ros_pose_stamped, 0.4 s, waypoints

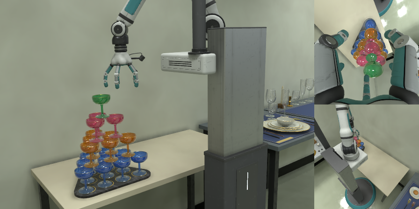R 327 323 1201, 0 0 -100, -10 99 0, 138, tips 0 -77 146, 73 -24 147, 45 62 146, -45 62 147, -73 -24 147. Base. Camera -978 1059 1398, 80 -57 -20, -59 -81 -3
pose: {position: {x: 0.3267, y: 0.3230, z: 1.2014}, orientation: {x: 0.051, y: -0.999, z: -0.002, w: 0.001}}
gripper: {position: 0.1378}
thumb: {thumb_x: 0.0000, thumb_y: -0.0774, thumb_z: 0.1465}
index: {index_x: 0.0728, index_y: -0.0239, index_z: 0.1469}
middle: {middle_x: 0.0450, middle_y: 0.0620, middle_z: 0.1463}
ring: {ring_x: -0.0453, ring_y: 0.0620, ring_z: 0.1467}
little: {little_x: -0.0726, little_y: -0.0238, little_z: 0.1466}
base: {forward: 0.0000, left: 0.0000, turn_left: 0.000}

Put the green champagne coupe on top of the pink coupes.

pose: {position: {x: 0.3123, y: 0.2660, z: 1.2012}, orientation: {x: 0.046, y: -0.999, z: 0.000, w: -0.001}}
gripper: {position: 0.1577}
thumb: {thumb_x: 0.0000, thumb_y: -0.0889, thumb_z: 0.1470}
index: {index_x: 0.0855, index_y: -0.0274, index_z: 0.1469}
middle: {middle_x: 0.0531, middle_y: 0.0723, middle_z: 0.1463}
ring: {ring_x: -0.0524, ring_y: 0.0723, ring_z: 0.1467}
little: {little_x: -0.0853, little_y: -0.0273, little_z: 0.1466}
base: {forward: -0.0001, left: -0.0001, turn_left: 0.000}
